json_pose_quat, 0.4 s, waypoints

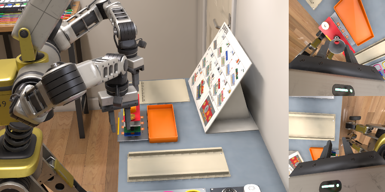R 303 -179 156, 0 0 -100, -98 -22 0, 34. L 349 95 153, 0 0 -100, 58 -81 0, 49. Base. Camera 306 -1413 912, 5 88 -47, 100 -8 -5
{"right": {"position": [0.303, -0.179, 0.156], "rotation": [0.001, -0.779, 0.626, -0.002], "gripper": 0.034}, "left": {"position": [0.349, 0.095, 0.153], "rotation": [0.001, 0.952, 0.307, 0.002], "gripper": 0.049}, "base": [0.000, 0.000, 0.000]}

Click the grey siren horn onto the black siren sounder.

{"right": {"position": [0.303, -0.179, 0.157]}, "left": {"position": [0.350, 0.094, 0.146], "rotation": [0.002, 0.952, 0.307, 0.001], "gripper": 0.039}}
